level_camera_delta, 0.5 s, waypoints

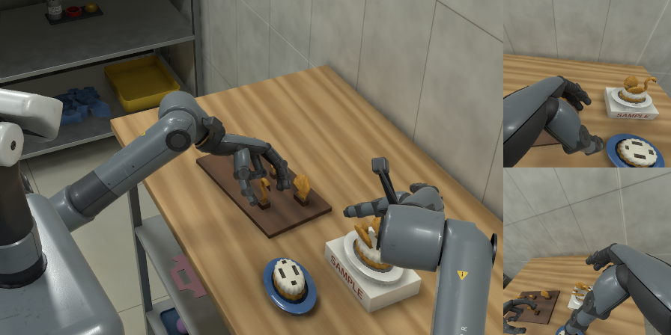R 200 718 829, -40 59 70, 90 11 43, 96, tips 17 -13 122, 29 106 124, 6 107 125, -18 107 121. L 30 893 1071, 39 76 -53, -74 -8 -67, 60, tips 17 -8 124, 27 -85 125, 6 -85 124, -13 -40 66. Base. Camera 1029, 0 62 79, 100 0 0

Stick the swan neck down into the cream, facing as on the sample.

R500500500 L461539637492485511501t500500500i500500500m500499500r500500500 B500500500
